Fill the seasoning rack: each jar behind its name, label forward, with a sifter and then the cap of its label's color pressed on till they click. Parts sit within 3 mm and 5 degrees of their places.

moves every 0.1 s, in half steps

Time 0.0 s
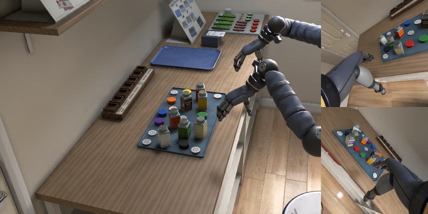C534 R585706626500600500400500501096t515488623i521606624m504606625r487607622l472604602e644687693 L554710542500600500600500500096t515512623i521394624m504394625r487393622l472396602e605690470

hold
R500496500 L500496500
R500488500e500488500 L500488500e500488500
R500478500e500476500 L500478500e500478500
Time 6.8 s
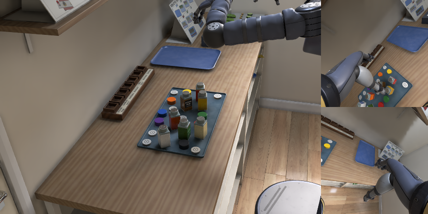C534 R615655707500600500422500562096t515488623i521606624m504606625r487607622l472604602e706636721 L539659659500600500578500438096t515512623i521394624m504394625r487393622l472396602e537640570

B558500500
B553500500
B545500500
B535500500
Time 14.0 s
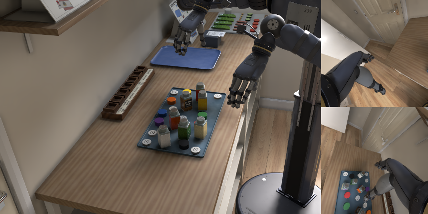C534 R517655578500600500425500434096t515488623i521606624m504606625r487607622l472604602e517636668 L551660495500600500575500567096t515512623i521394624m504394625r487393622l472396602e636640476

B500500511
B500500510
B500500509
B500500508
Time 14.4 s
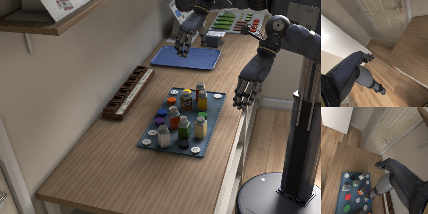C534 R518655575500600500427500432096t515488623i521606624m504606625r487607622l472604602e515636664 L554660493500600500573500569096t515512623i521394624m504394625r487393622l472396602e640640476

B500500506
B500500505
B500500504
hold
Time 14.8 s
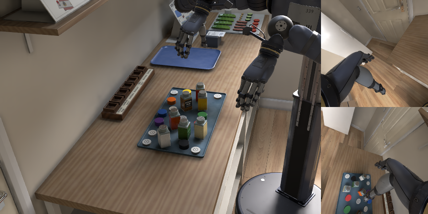C534 R518655573500600500428500430096t515488623i521606624m504606625r487607622l472604602e514636662 L555660491500600500572500570096t515512623i521394624m504394625r487393622l472396602e642640476

hold
hold
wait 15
E498501
E482506
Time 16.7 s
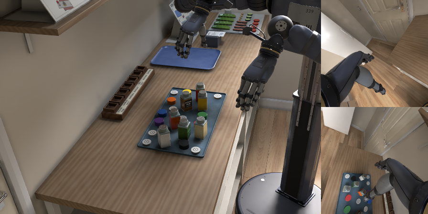C534 R518655573500600500428500430096t515488623i521606624m504606625r487607622l472604602e514636662 L555660491500600500572500570096t515512623i521394624m504394625r487393622l472396602e642640476

E453514
E418525
E391533
E378538
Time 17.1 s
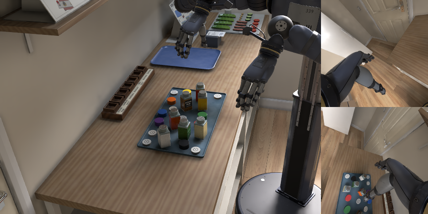C534 R518655573500600500428500430096t515488623i521606624m504606625r487607622l472604602e514636662 L555660491500600500572500570096t515512623i521394624m504394625r487393622l472396602e642640476

E382536
E404529
E439519
hold
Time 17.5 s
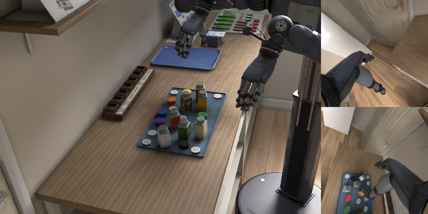C534 R518655573500600500428500430096t515488623i521606624m504606625r487607622l472604602e514636662 L555660491500600500572500570096t515512623i521394624m504394625r487393622l472396602e642640476

hold
hold
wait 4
Rr500499500
Ri501500500m501500500r500482501l500495503
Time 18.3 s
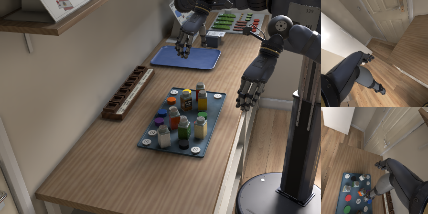C534 R518655573500600500428500430096t515488623i521606624m504606625r487606622l472604602e514636662 L555660491500600500572500570096t515512623i521394624m504394625r487393622l472396602e642640476

Ri502500500r501452490l503467506
Rm502500500r502437461l507440489
Ri502500500r502455449l507442460
Rr501481459l502470454
